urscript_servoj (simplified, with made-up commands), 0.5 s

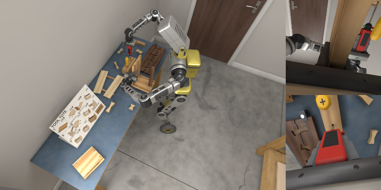R joints 117 43 -119 96 -72 80 -25, 467 -224 218, -1 -2 -100, 95 -32 -1, 42. L joints 81 38 -108 86 5 63 61, 394 5 205, -37 -93 -3, 93 -37 4, 18. Torso joints 446. Base. Camera 307 1043 1473, 1 -52 -85, -100 -6 3
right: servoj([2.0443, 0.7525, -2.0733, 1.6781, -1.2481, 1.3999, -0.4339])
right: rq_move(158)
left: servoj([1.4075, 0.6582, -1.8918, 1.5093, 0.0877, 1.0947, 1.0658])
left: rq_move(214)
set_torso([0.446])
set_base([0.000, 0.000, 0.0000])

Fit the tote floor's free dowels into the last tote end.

right: servoj([2.1311, 0.8796, -2.1053, 1.6215, -1.2421, 1.4928, -0.6089])
right: rq_move(182)
left: servoj([1.6337, 0.8445, -1.8137, 1.5921, -0.0536, 1.1143, 0.9834])
left: rq_move(255)
set_base([0.000, 0.000, -0.0002])
